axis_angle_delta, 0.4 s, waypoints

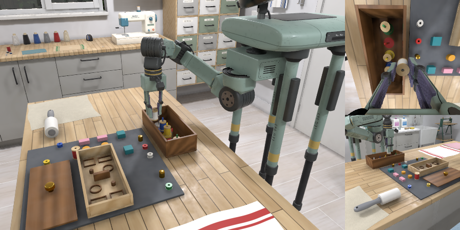R 570 -51 130, 1 0 -100, 100 0 1, 28. Base. Camera 871 841 585, -35 -82 -45, -92 39 0

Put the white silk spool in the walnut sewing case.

position: -5.0 -9.3 -0.7; rotation: -0.48 0.88 0.02 0.4; gripper: 2.2
base: 0.0 0.0 0.0
